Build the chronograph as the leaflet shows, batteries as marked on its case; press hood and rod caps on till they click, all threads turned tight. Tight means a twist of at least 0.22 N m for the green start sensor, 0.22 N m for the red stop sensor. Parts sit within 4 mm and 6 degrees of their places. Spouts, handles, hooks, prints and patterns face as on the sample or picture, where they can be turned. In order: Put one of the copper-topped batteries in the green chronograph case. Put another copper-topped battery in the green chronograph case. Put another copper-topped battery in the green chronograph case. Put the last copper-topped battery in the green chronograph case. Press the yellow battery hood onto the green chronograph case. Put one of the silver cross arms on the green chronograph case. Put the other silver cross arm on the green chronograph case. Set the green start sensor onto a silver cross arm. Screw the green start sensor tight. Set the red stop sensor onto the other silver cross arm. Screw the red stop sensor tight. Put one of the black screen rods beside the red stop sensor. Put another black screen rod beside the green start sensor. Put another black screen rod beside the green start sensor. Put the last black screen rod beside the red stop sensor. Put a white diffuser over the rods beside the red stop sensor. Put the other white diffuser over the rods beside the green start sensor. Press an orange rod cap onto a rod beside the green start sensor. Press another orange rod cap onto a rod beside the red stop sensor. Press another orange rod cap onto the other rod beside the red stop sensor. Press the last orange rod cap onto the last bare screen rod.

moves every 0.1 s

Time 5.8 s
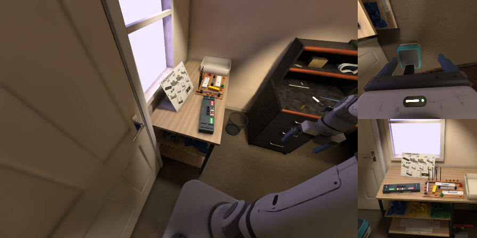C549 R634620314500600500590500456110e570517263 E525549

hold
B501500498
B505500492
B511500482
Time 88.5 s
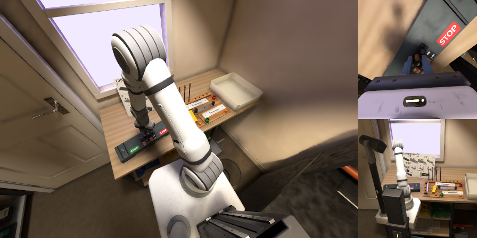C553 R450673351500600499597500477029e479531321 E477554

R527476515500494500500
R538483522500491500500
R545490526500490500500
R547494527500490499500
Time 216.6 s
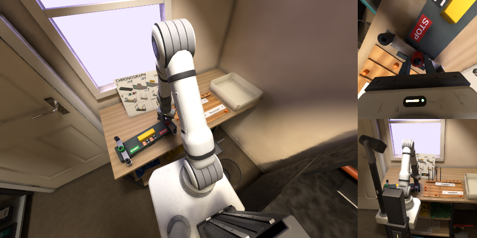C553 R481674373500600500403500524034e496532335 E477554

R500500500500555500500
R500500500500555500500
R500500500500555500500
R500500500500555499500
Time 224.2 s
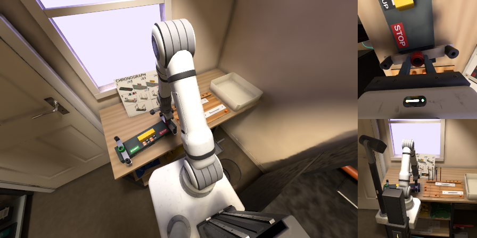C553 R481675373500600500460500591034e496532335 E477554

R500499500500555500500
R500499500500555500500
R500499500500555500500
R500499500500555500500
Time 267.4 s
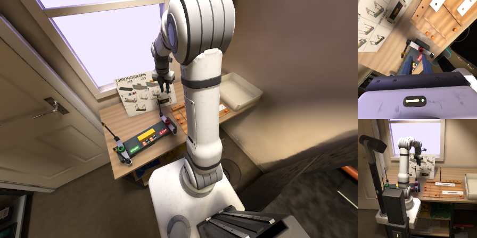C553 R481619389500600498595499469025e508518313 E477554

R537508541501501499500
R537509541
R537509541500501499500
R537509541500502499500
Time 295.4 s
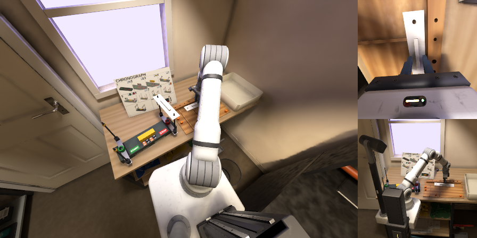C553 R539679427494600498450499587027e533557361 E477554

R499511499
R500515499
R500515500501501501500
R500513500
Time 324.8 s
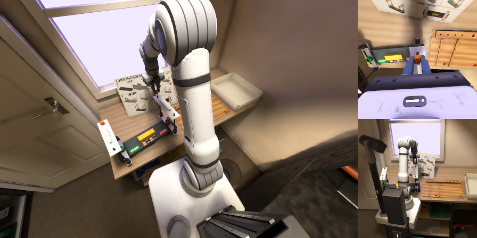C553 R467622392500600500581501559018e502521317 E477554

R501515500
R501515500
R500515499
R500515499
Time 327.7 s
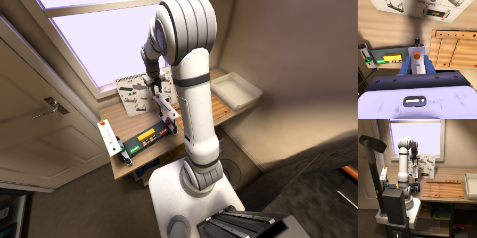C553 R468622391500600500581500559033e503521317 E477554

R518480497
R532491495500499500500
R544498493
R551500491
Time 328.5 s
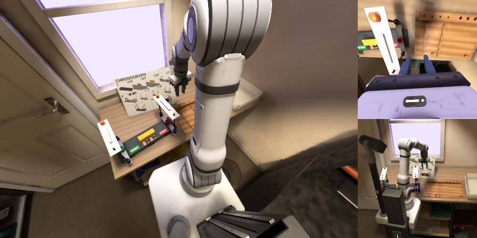C553 R506620384500600500580500561033e516515305 E477554

R544526492500499499500
R538536494
R532543495
R527546496500499500500
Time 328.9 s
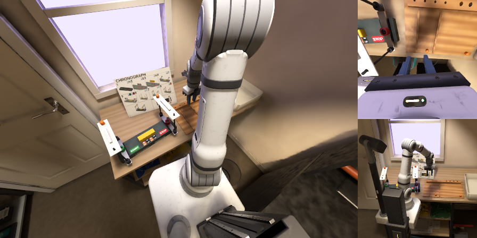C553 R522636382500600500579500562033e521516310 E477554

R525547496
R525548495
R525548495501499499500
R525547496
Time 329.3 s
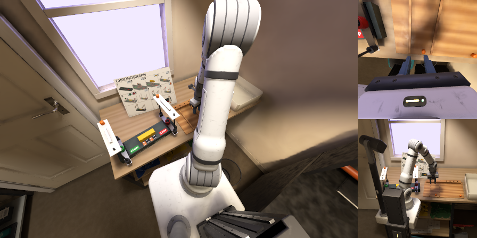C553 R532657380500600500578500563033e525522324 E477554

R524546496
R523544496
R517537496500499500500
R511529497
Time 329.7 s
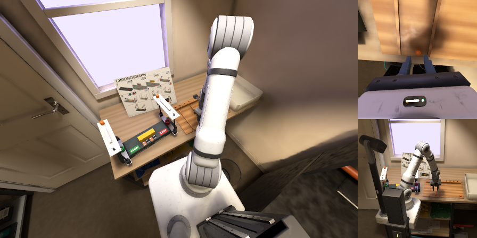C553 R540673378500600500577500563033e532531337 E477554

R505519499
R502512500
R500507500
R500504500
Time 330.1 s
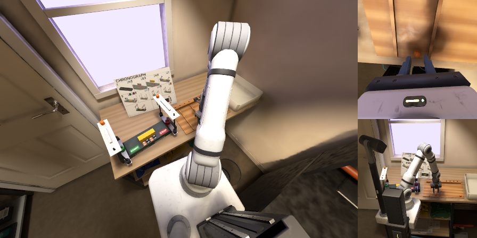C553 R542680378500600500577500564033e534535342 E477554

hold
hold
hold
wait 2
R500505499
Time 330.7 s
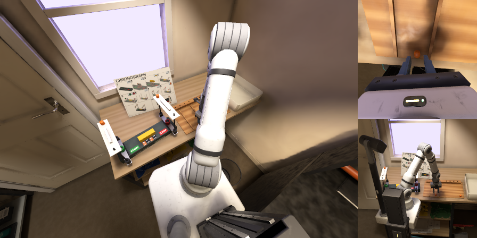C553 R542680378500600500577500564033e534536343 E477554

R500510499501500499500
R500513499
R500514499
R500513499
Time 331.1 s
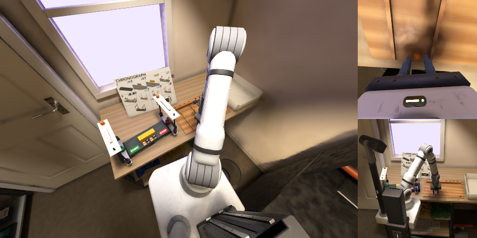C553 R542686377501600501577498564033e535539346 E477554

R500510500
R500505500
hold
hold
R500500500500501500467
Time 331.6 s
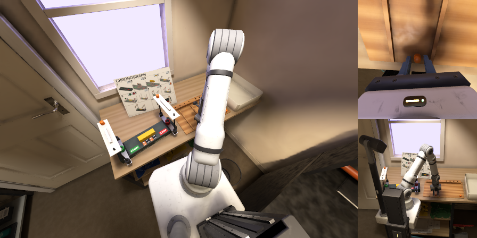C553 R542688377501600501577498564033e535541348 E477554

hold
hold
hold
hold
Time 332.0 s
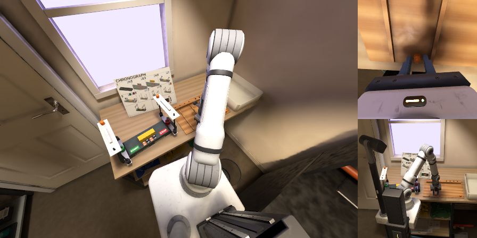C553 R542688377501600501578498563032e535541348 E477554

hold
hold
hold
R500495500
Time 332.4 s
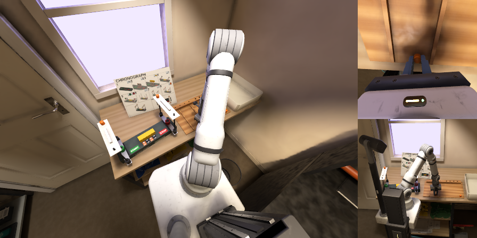C553 R542688377501600501578498563019e535541348 E477554

R500488500
R498477499
R495464497
R488456493
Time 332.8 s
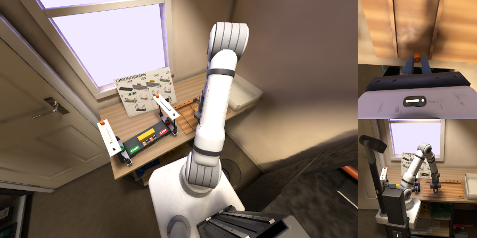C553 R541681377501600501578498563019e533534341 E477554

R481455490
R476456488499501500500
R475456488
R474456488
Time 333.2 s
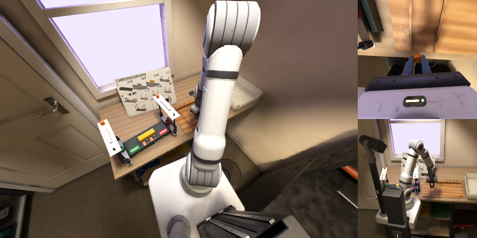C553 R531659372502600501578498562019e525522323 E477554

R475456488500501501500
R475457488
R475457488
R475456488499501500500
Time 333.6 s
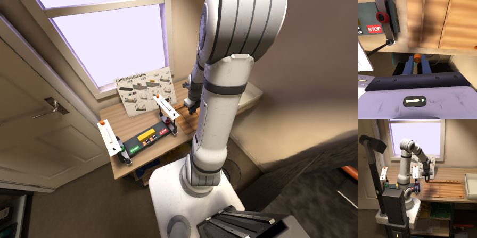C553 R522642368501600501579498561019e520514303 E477554

R475456488
R474457488
R473458488499501501500
R470466486
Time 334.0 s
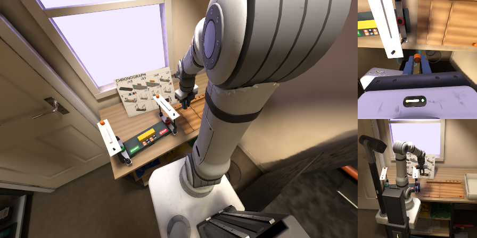C553 R509621362501600501580499560019e520511285 E477554

R465478483
R467493484500501500500
R475505488
R485511494
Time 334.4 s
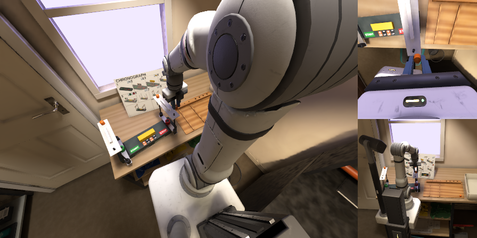C553 R496617356501600501581499559019e521511280 E477554

R493512498
R498509499500500501500
R500505500
R501502500
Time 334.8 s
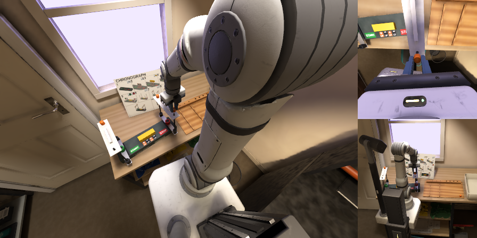C553 R494620355500600500581500559019e520511281 E477554

hold
hold
hold
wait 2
R499506500
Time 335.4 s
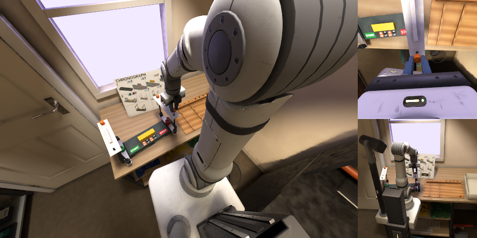C553 R494621355500600500581500559019e520511281 E477554

R499512500
R499515500
R499514500
R500514500
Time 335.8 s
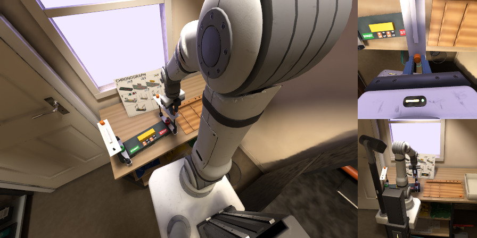C553 R494626355500600500581500559019e518511285 E477554

R500514500
R500513501
R499512500
R499513500
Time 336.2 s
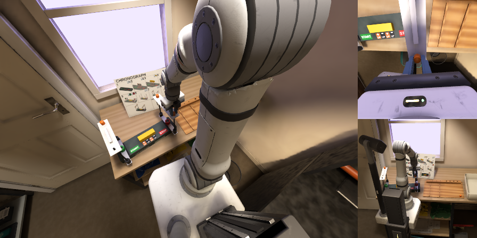C553 R493629356500600501581499559019e517512288 E477554

R500512499
R501507499
R501503498
R501499498
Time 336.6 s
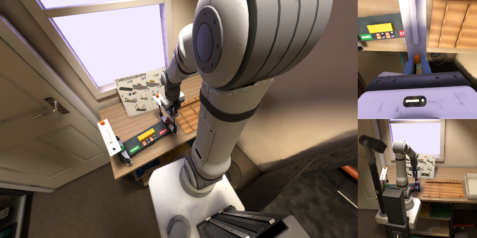C553 R493629355500600501581499559019e518511287 E477554

R501496498
R501495499
hold
R500499500
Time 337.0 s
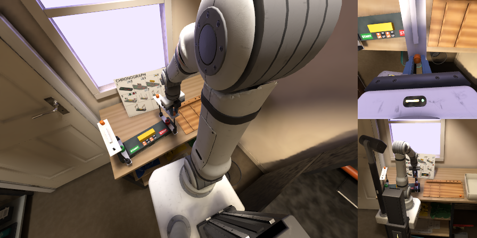C553 R494628355500600501581499559019e518511286 E477554

hold
hold
R500502500
R500504500499500500510
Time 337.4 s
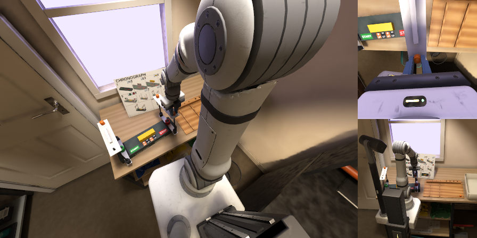C553 R494629355500600501581499559019e518511287 E477554

hold
R500501499
hold
R500499500
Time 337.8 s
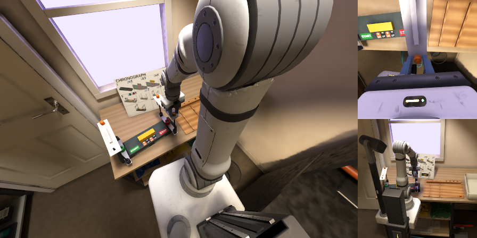C553 R494629355500600500581500559029e518511288 E477554

R500492500
R501483500500500500504
R501476501
R504475502
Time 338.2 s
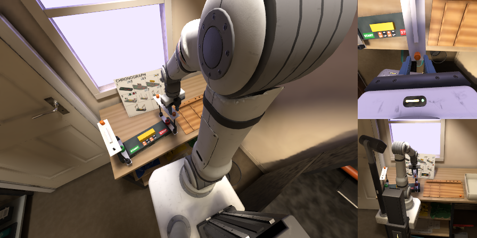C553 R494623355500600500581500559033e519511283 E477554

R512488507500501500500
R522503512
R532515518500501499500
R540521521500502499500
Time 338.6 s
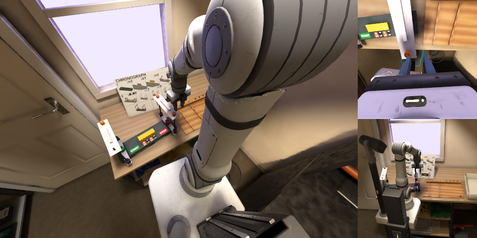C553 R503623360500600500581500558033e519511285 E477554

R544523523
R544523524501501500500
R544524524501501500500
R544524524501502499500
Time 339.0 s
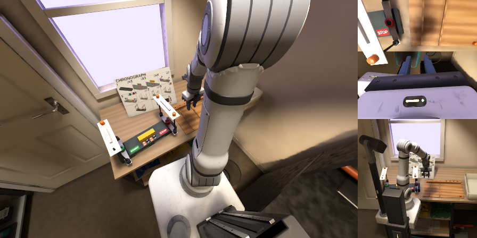C553 R519631368500600500582500557033e521513299 E477554

R545523524
R544523524500501499500
R544524523500501499500
R544524524501502499500
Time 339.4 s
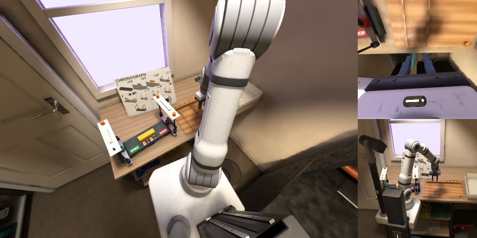C553 R541643379500600500584500555033e528518315 E477554

R544523524
R545523524501501500500
R545524524500501500500
R544524524500502499500
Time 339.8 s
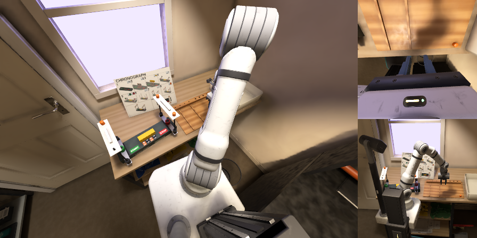C553 R560653389500600500585500553033e538527329 E477554

R544524524
R544523524501501499500
R544523524501502500500
R544523524
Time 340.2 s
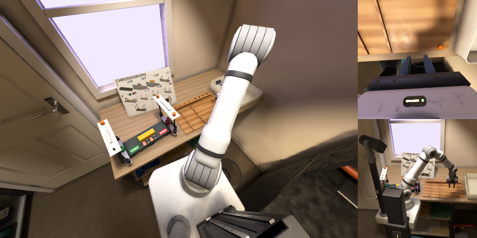C553 R577662398500600500586499551033e550538340 E477554

R543523524500501499500
R540523522500501499500
R532521517
R522519511501501499500
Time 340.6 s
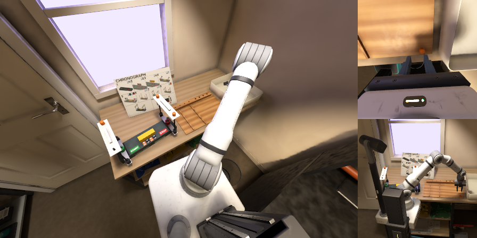C553 R596673408500600500587500550033e561552348 E477554

R511515506
R503512503
R500507501
R500504500500500500500
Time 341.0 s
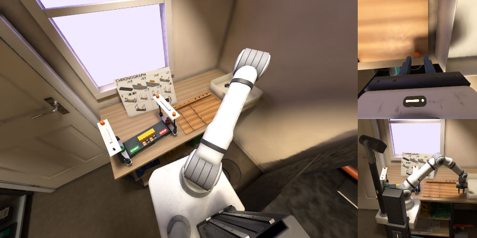C553 R599678410501600501587498549033e563556351 E477554

hold
hold
hold
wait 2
R500506499
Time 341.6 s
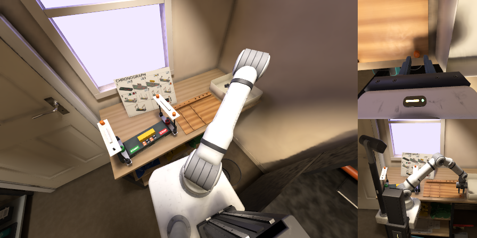C553 R599678410501600501587499549033e563556351 E477554

R500513498500500501500
R500518498
R501518499
R500516499
